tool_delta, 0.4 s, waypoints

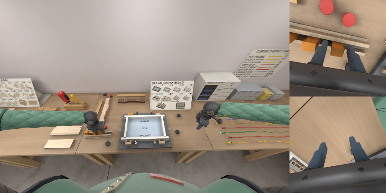R 412 690 361, 0 100 0, -36 0 -93, 51. L -365 770 344, 0 100 0, 100 0 5, 44. Base. Head 0 46. Camera 831, 0 72 69, 100 0 0

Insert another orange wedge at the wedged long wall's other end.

R500500500 L500501500501500500460 B500500500 E500499
